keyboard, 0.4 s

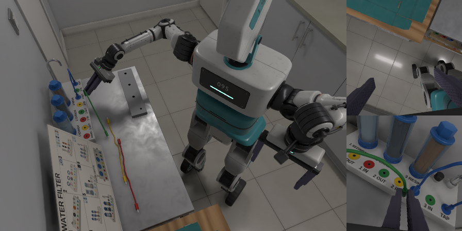R -432 1026 885, -63 69 -36, -63 -19 75, 11. L 301 733 329, 0 100 0, -78 0 63, 128. Base. Camera 1962, 0 81 58, 100 0 0

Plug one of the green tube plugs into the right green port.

R> a52 f6 w45 k8 e17 l5 x11
